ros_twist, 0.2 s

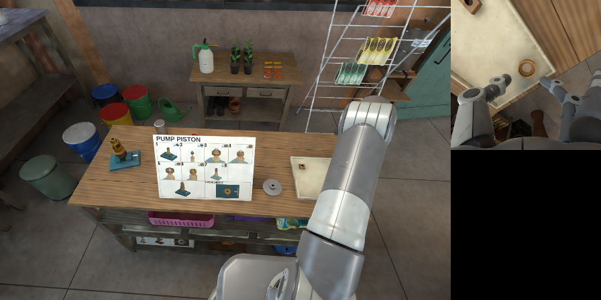R 661 -358 920, 0 0 -100, 76 -65 1, 58, tips 0 -42 176, 30 124 157, 0 39 178, -30 125 157. Base. Head 4 50. Camera 17 162 1724, 64 5 -77, 7 -100 0

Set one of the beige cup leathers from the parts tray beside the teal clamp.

twist: {linear: {x: 0.015, y: -0.001, z: -0.071}, angular: {x: 0.00, y: 0.00, z: -0.31}}
gripper: {position: 0.058}
thumb: {thumb_x: 0.000, thumb_y: 0.000, thumb_z: 0.000}
index: {index_x: 0.000, index_y: 0.000, index_z: 0.000}
middle: {middle_x: 0.000, middle_y: 0.000, middle_z: 0.000}
ring: {ring_x: 0.000, ring_y: 0.000, ring_z: 0.000}
cmd_vel: {linear: {x: 0.000, y: 0.000}, angular: {z: 0.00}}
head: {pan: 0.00, tilt: 0.00}
